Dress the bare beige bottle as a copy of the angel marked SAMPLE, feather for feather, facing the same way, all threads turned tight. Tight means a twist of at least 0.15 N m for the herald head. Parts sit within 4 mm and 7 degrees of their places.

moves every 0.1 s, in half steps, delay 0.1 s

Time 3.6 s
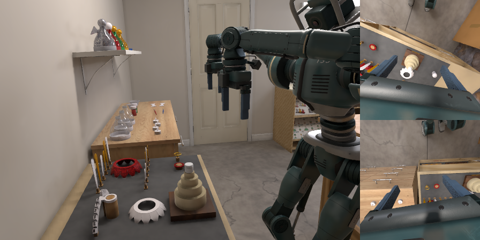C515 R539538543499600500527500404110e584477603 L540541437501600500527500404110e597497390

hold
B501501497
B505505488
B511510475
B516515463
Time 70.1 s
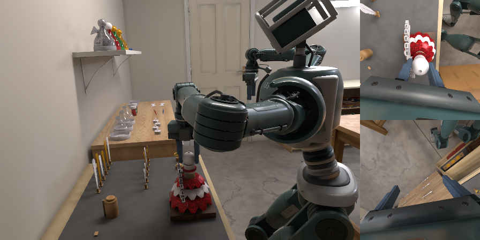C515 R592555578499600501457500410110e667505572 L504577434502600501595499469039e517524359

L494500500500604506500
L494500500501602504500e501500499
L494500500501602504500
L497502500500602503500
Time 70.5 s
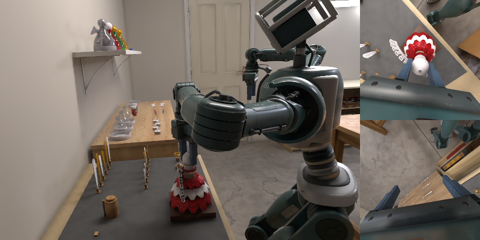C515 R592555578499600501457500410110e667505572 L504577434501600500548499413039e517524359

L497502500500582503500
L497500500501542501500
hold
hold
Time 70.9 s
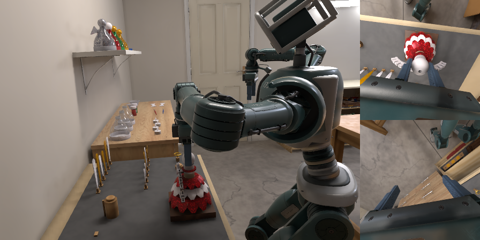C515 R592555578499600501457500410110e667505572 L504577434500600500495500400039e516524360

L499500499501504501500
L499500499501506501500
L499500499500508500500
L499500499500508500500
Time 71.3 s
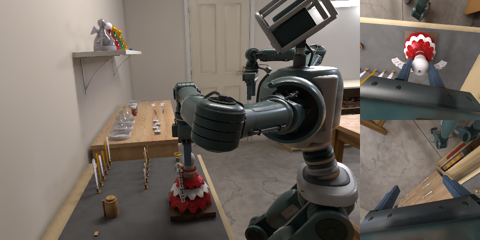C515 R592555578499600501457500410110e667505572 L504577434500600500492500400039e516524360

L499500499500508500500
L499500499500508500500
L499500499500508500500
L497500497500508500500
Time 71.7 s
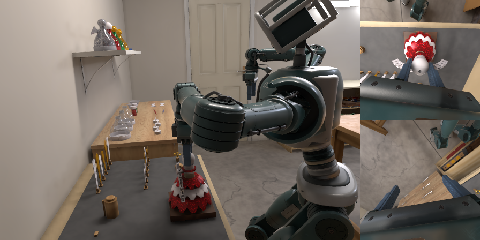C515 R592555578499600501457500410110e667505572 L504577434500600500486500401039e516524360

L497500497500508500500
L499500499501508501500
L499500499501508501500
L499500499500508500500
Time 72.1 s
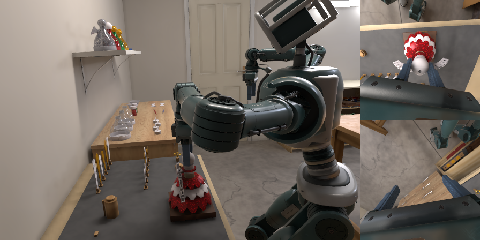C515 R592555578499600501457500410110e667505572 L504577434500600500480500402039e516525360

L499500499500508500500
L499500499500508500500e503494497
L497500497501508499500
L497500497501506499500
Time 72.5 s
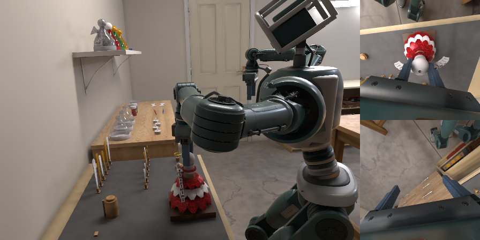C515 R592555578499600501457500410110e667505572 L504577434500600500474500403039e516524360

L499500499500506500500
L499500499500508500500
L499500499500508500500
L499500499500508500500
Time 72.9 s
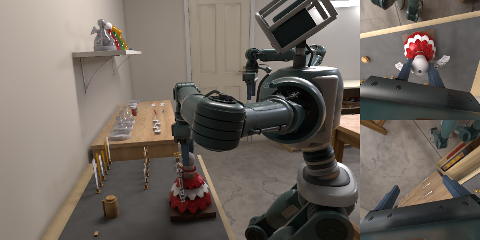C515 R592555578499600501457500410110e667505572 L504577434500600500468500405039e516524360

L499500499500508500500
L499500499500508500500
L497500497500508500500
L497500497500508500500
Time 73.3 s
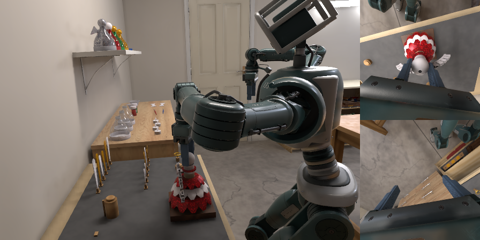C515 R592555578499600501457500410110e667505572 L504577434500600500463500407039e516524360

L499500499500508500500
L499500499500508500500
L499500499500508500500
L497500497501508501500
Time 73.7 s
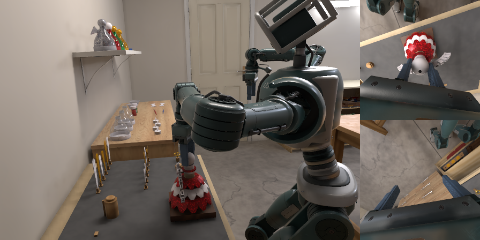C515 R592555578499600501457500410110e667505572 L504577434500600500457500410039e516524360

L497500497501508501500
L499500499500508500500
L499500499500508500500
L499500499500508500500
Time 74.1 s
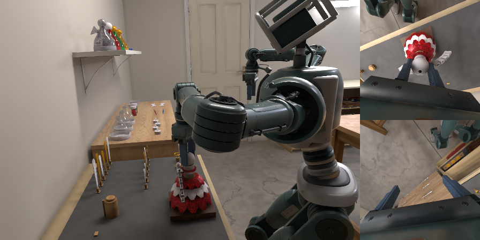C515 R592555578499600501457500410110e667505572 L504577434500600500451500413039e517524359

L499500499500508500500
L499500499500508500500
L497500497500508500500
L497500497500508500500
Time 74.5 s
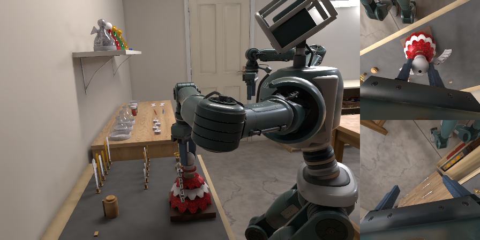C515 R592555578499600501457500410110e667505572 L504577434500600500446500416039e516525359

L497500497500508500500
L499500499500508500500
L499500499500506500500
L497500500500508500500
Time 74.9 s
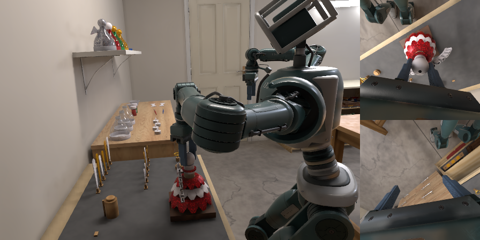C515 R592555578499600501457500410110e667505572 L504577434500600500441500419039e517525359

L496500498500508500500
L497500497500508500500
L497500497500508500500
L499500499500508503500
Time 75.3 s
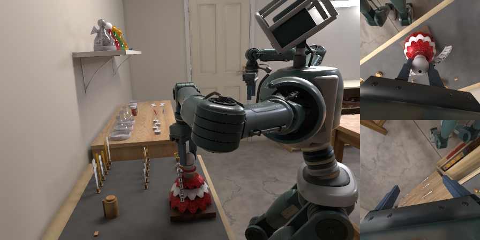C515 R592555578499600501457500410110e667505572 L504577434501600500436501423039e516525359

L499500499499508501500
L497500497500508500500
L496500498500508500500
L497500497499506501500
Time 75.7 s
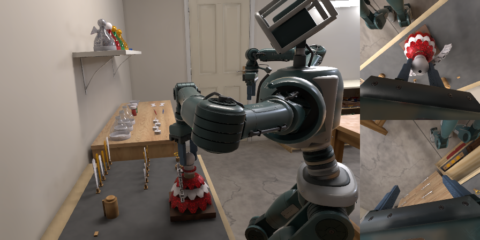C515 R592555578499600501457500410110e667505572 L504577434500600500431501427039e516525359

L497500497499508501500
L497500497499508501500
L497500497499508501500
L497500497499508501500
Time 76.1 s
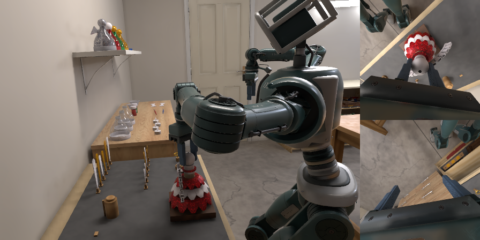C515 R592555578499600501457500410110e667505572 L504577434500600500427501431039e516525359

L496500498499508501500
L496500498499508501500
L497500497499508501500
L497500497499506501500
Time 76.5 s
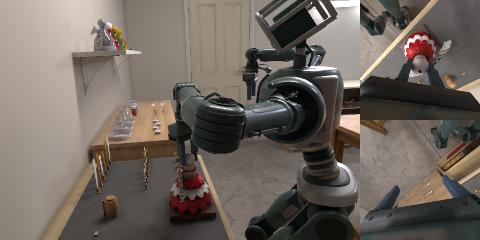C515 R592555578499600501457500410110e667505572 L504577434500600500423501436039e516525359

L497500497499508501500
L496500498499508501500
L496500498499508501500
L496500498500508503500
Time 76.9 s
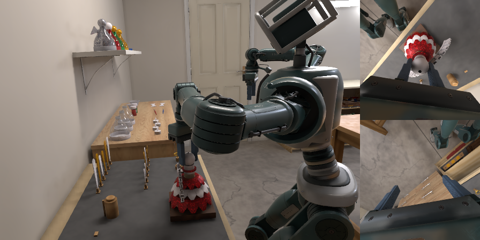C515 R592555578499600501457500410110e667505572 L504577434500600500419501441039e516525359

L497500497500508503500e503494500
L496500498499508501500
L496500498499508501500
L496500498499508501500
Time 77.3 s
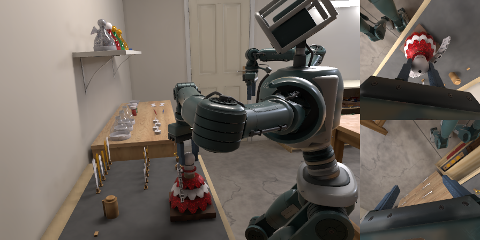C515 R592555578499600501457500410110e667505572 L504577434500600500416501446039e517524359

L496500498500508503500
L496500498500506503500
L496500498499508501500
L496500498499508501500
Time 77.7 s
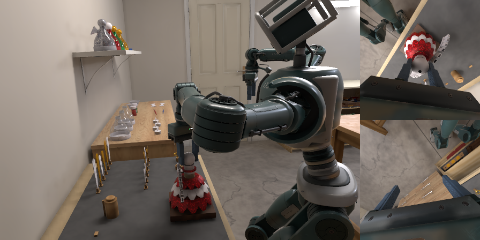C515 R592555578499600501457500410110e667505572 L504577434500600501413501451039e517525359

hold
hold
L500500500500500500500
hold
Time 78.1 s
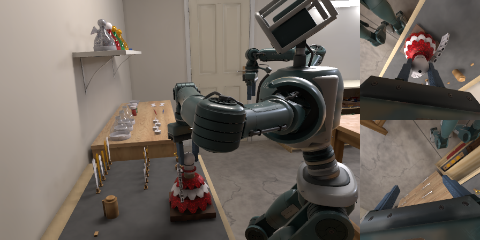C515 R592555578499600501457500410110e667505572 L504577434501600500411501454039e516525359

hold
hold
L500500500500500500500
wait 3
L500500500500500500510
L500500500500500500509
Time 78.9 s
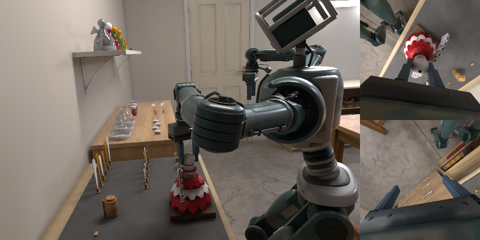C515 R592555578499600501457500410110e667505572 L504577434500600500411500454040e516525359

hold
L499500499500472500500
L496500498500428500500
L495500497500398500500
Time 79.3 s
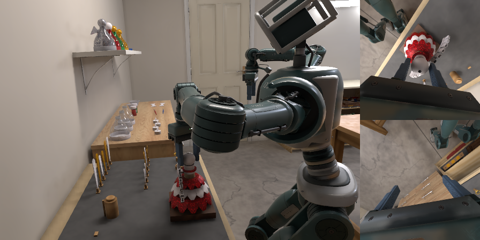C515 R592555578499600501457500410110e667505572 L504577434500600500419500442048e516525359

L497500497501392499500
L499500499501390499500e504492496
L500500500501390499500
L500498500500390500500
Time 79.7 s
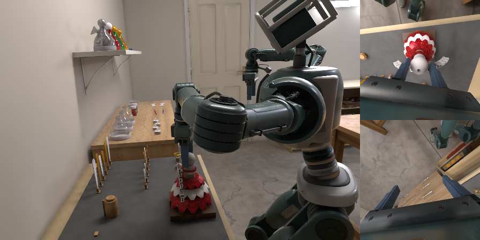C515 R592555578499600501457500410110e667505572 L503577433500600500485500401048e517525359

L501500499501390499500
L501500499501390499500
L501500499501390499500
L501500499501390499500e503494500
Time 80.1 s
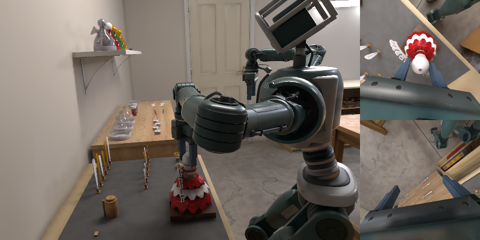C515 R592555578499600501457500410110e667505572 L503577433500600500561500420048e517525359

L500500500501390499500
L500500500501390499500
L501500499500390497500
L501500499500390497500
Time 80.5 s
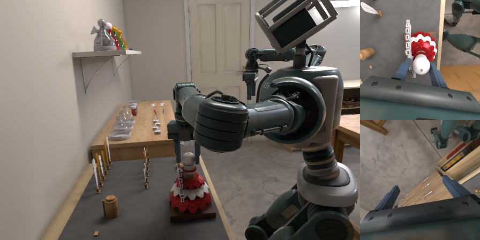C515 R592555578499600501457500410110e667505572 L503577433500600501599500488048e517524359

L501500501501390499500e501492501
L501500501500416500500
L501500501500462500500
L500500500500490500500
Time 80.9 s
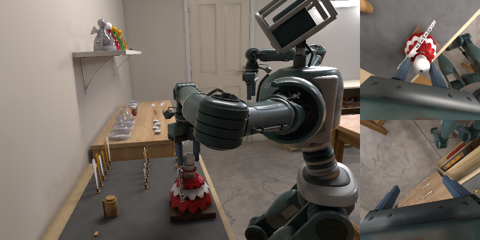C515 R592555578499600501457500410110e667505572 L504577433500600500585500553048e518523359

hold
L500500500500500500484
hold
hold
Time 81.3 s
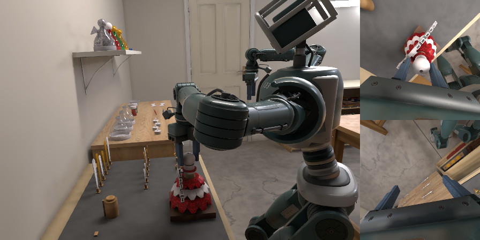C515 R592555578499600501457500410110e667505572 L504577433500600501584499554044e518523359

hold
hold
L497500497500504500492
L497500497499506501500
L497500497499508501500
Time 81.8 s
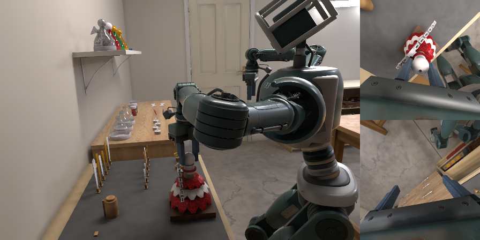C515 R592555578499600501457500410110e667505572 L504577433500600501585499553039e517523359

L497500497499508501500
L496500498500508500500
L496500498500508500500
L497500497499510501500
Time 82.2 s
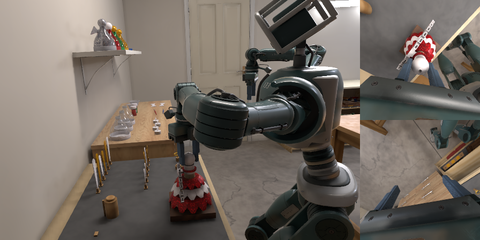C515 R592555578499600501457500410110e667505572 L504577433500600501588499548039e517523359

L497502497500510503500
L497500497500508503500
L496500498499508501500
L496500498499510501500
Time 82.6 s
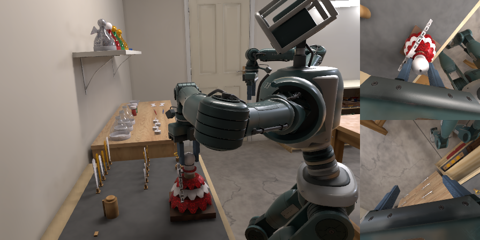C515 R592555578499600501457500410110e667505572 L504577433500600501590500543039e518524359

L496500498499510501500
L496500498499508501500
L496500498499508501500
L497500497500510503500
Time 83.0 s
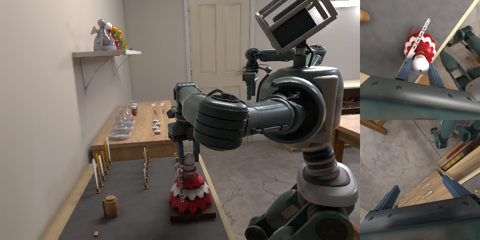C515 R592555578499600501457500410110e667505572 L504577433500600501593499537039e517523359

L497500497500510503500
L496500498499510501500
L496500498499510501500
hold
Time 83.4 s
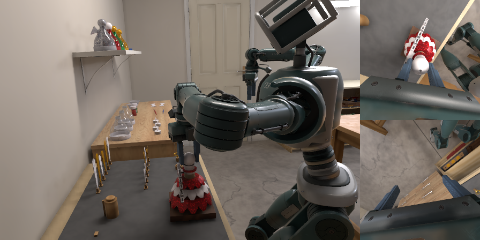C515 R592555578499600501457500410110e667505572 L504577433500600501595499531039e517524359

L496500498501506501500
hold
L496500498499504501500
L497500500499504501500
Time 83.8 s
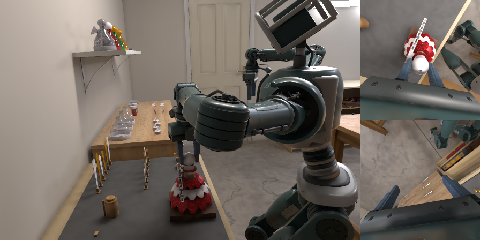C515 R592555578499600501457500410110e667505572 L504577433500600501596499528039e518524358

L497500500499506501500
hold
L497500500501504501500
L497500500501504501500
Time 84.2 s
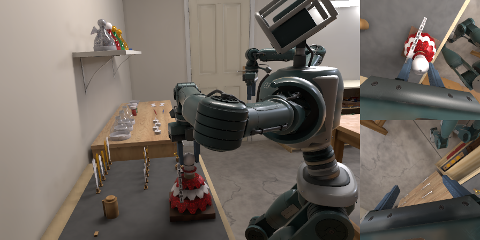C515 R592555578499600501457500410110e667505572 L504577433500600500597500526039e517524359

hold
L497500500500506500500
hold
L500500500500500500500
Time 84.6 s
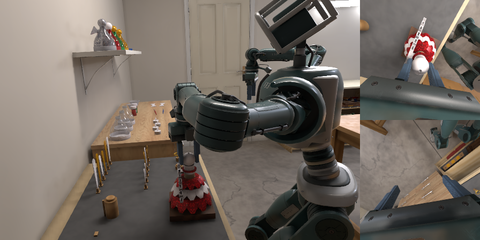C515 R592555578499600501457500410110e667505572 L504577433500600501597499524039e518524359

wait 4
L500500500500502500500
L500500500500504500500
hold
hold
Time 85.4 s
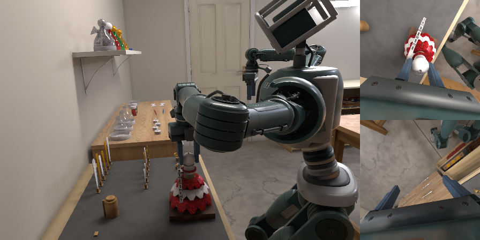C515 R592555578499600501457500410110e667505572 L504577433500600501597500523039e518524359

L500500500500502500510
L500500500500502500505
hold
hold
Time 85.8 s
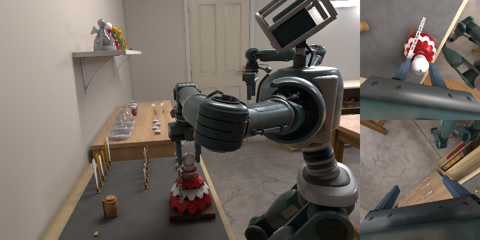C515 R592555578499600501457500410110e667505572 L504577433500600501597500522049e518524359

L500500500500502500512
hold
L500500500500500500500
hold
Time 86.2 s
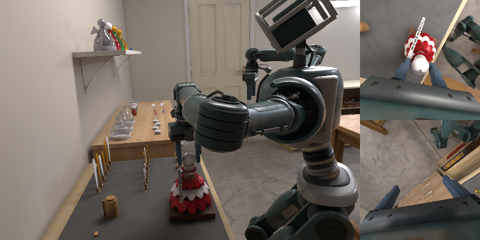C515 R592555578499600501457500410110e667505572 L504577433500600501598500521053e518524359

hold
hold
L500472500
L498446507500500500464
L481454539494502500500
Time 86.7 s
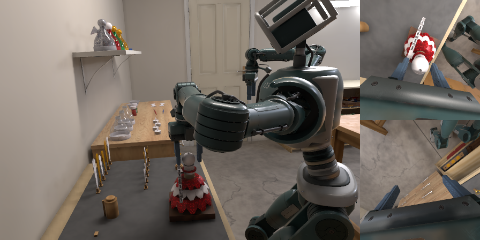C515 R592555578499600501457500410110e667505572 L504575433501600501598499522056e518524359

L461482573487502498500
L450502594485504498500e427450619
L450514596485504498500e438462623
L451520595486504499500e448476625
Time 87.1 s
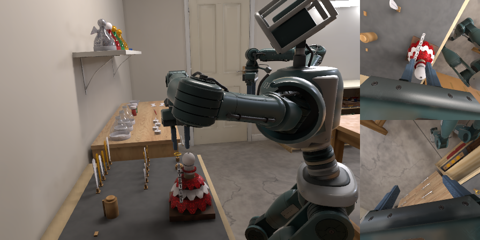C515 R592555578499600501457500410110e667505572 L497569446502600493598500520024e507515375

L451524595486504499500e458490627
L450524596486504499500e468498629
L448526595486504499500e478508628
L448526595486504499500e487516630
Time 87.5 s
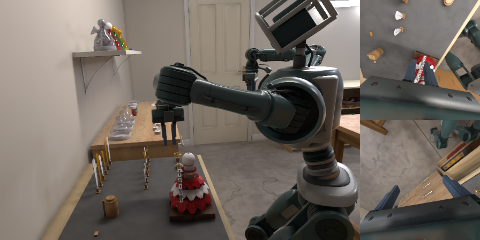C515 R592555578499600501457500410110e667505572 L487574466503598482599500517020e497512402

L451526587487502498500e498520623
L470518554492502500500
L488508519
hold
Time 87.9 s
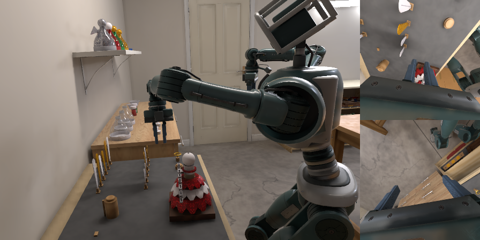C515 R592555578499600501457500410110e667505572 L478579483504596473599500515020e496515426

hold
hold
hold
R500498500 L500502500
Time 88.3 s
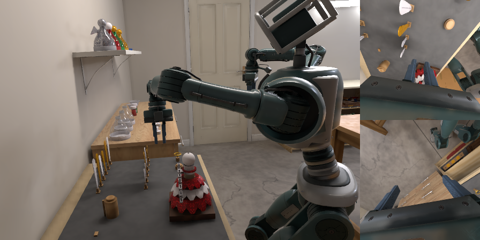C515 R592555578499600501457500410110e667505572 L478579483504596473599501515020e496515426

R500492500e500492500 Le499498499
R500484500e500482500 Le497492500
R500476500e500472500 Le497486500
R500470500e500468500 L499502499e496484501
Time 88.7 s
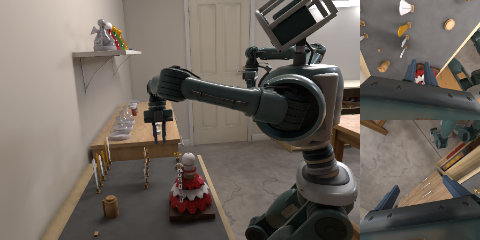C515 R592552578499600501457500410110e667503572 L478579483503596473599501515020e496514426

R500464500e500464500 Le497482503
R500462500e500462500 Le497480503
R500462500e500460500 Le497480503
R500464500e500462500 L501500501e497482503
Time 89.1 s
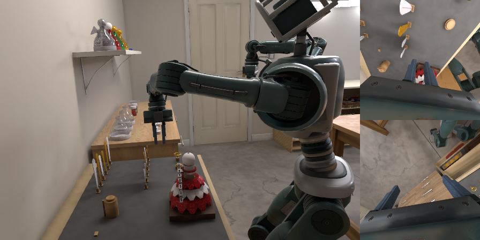C515 R592545578499600501457500410110e667496572 L478579483503596473599501515020e495510427

R500470500e500468500 Le497484503
R500476500e500476500 L499498501e499486501
R500484500e500484500 Le499490501
R500490500
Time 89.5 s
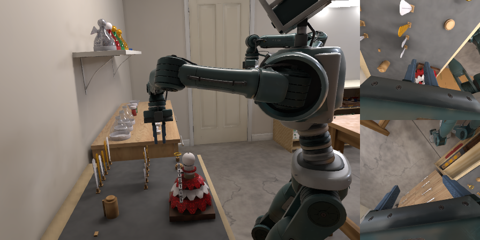C515 R592539578499600501457500410110e667489572 L478579483503596473599501515020e495507427

hold
hold
R500500500
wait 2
L500500497
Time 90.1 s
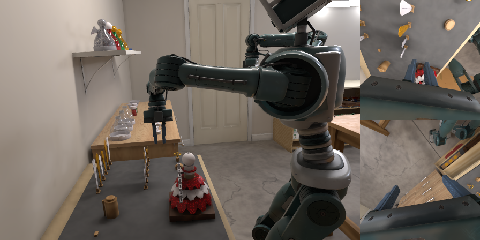C515 R592538578499600501457500410110e667488572 L478579483503596473599501515020e495506428

L500500494 B501499499
L500500492 B501498499
L500500492500498500500 B502497498
L501500489 B502497498
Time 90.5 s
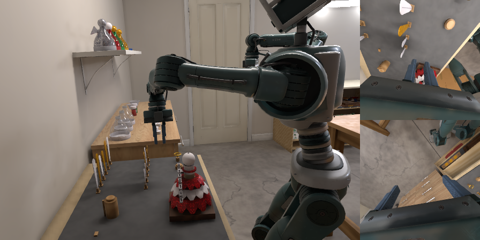C515 R592538579499600501457500410110e667488572 L478579483503596473599501515020e494506427

L501500486 B503496497
L501500483 B504495497
L501498480500498500500 B504494497
L501500477 B505494496
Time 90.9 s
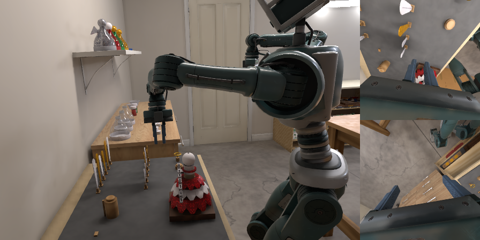C515 R592538581499600501456500410110e667488573 L478579483503596473599501515020e493506427

L503500473500498500500 B505493495
L504500472500498500500 B506493495
L503500470500498500500 B506492495
L502500469500498500500 B506491494
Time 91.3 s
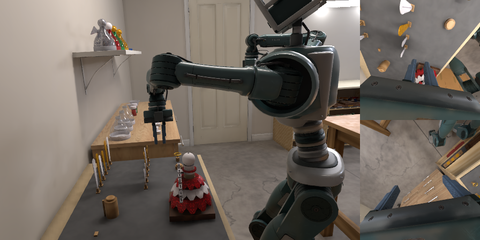C515 R593538585499600501455500411110e668488576 L478579483503596473599501515020e492505426

L500500465500496500500 B507490494
L505500463 B507490494
L503500462500498500500 B508489493
L504500459499496499500 B508489492
